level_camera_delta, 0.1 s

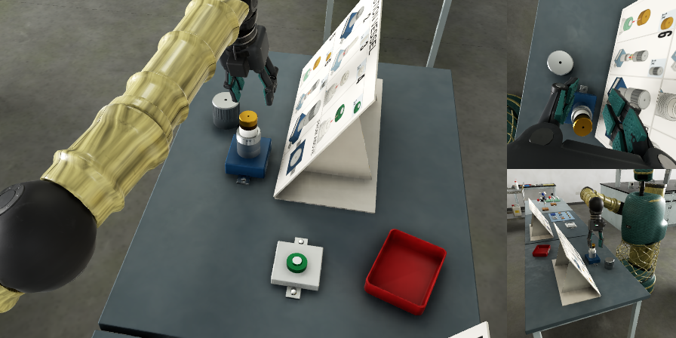R -1 649 844, 16 96 24, 96 -9 -26, 54. Base. Camera 794, 0 72 70, 100 0 0

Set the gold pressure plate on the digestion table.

R503477477515530497500 B500500500
